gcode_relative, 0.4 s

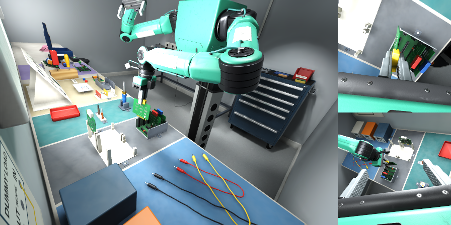R 445 -125 534, 45 62 -64, 67 -71 -23, 110. L 476 139 183, 10 -2 -100, -87 -48 -7, 11. Camera 732 740 505, -50 -71 -49, -85 51 13

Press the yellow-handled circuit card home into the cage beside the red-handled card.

T1 G91 G1 X0.0 Y-0.1 Z0.0
T2 G91 G1 X-38.4 Y5.6 Z-14.7 A1.5 B4.5 C-14.0 S0.0
